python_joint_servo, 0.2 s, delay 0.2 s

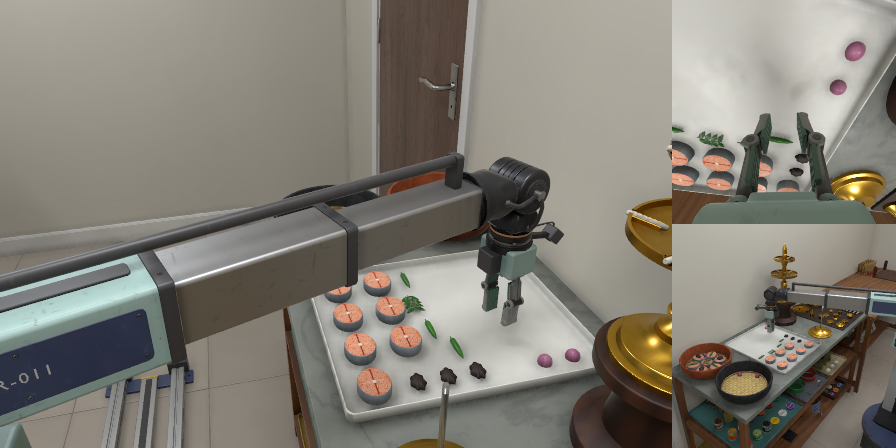R joints 70 88 192 189 0 -88 5, 342 -789 68, 0 0 -100, -96 -27 0, 33. Torso joints 613. Base. Camera -326 -384 647, 86 -17 -48, -21 -98 -3
arm.servo_j([1.217, 1.539, 0.192, 0.189, 0.001, -1.536, 0.085])
arm.gripper.move(0.033)
torso.move(0.613)
base.move(0.000, 0.000, 0.000)

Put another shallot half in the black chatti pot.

arm.servo_j([1.313, 1.527, 0.202, 0.198, -0.006, -1.527, -0.090])
